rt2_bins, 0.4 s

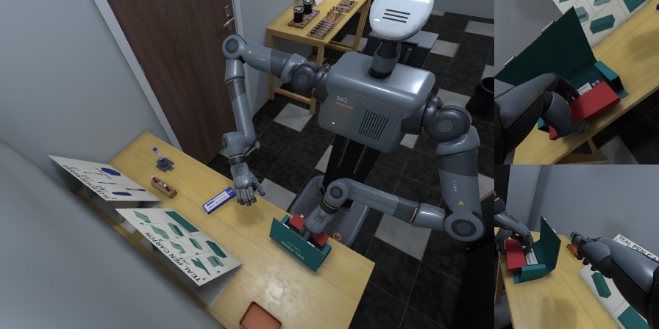R 458 -216 171, 12 37 -92, 75 58 33, 0, tips 67 95 80, 27 81 105, 6 85 111, -16 79 105. L 409 13 47, 4 -6 -100, -100 8 -5, 45, tips 17 -16 123, 26 -77 124, 6 -77 124, -13 -42 57. Base. Camera 784 109 1021, -41 -41 -81, -59 80 -10

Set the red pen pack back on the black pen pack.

0 128 128 128 128 128 128 255 128 128 128 128 128 128 128 128 128 128 128 128 159 126 126 128 132 129 175 128 128 128 128 128 128 128 128 128 128 128 128 128 128 128
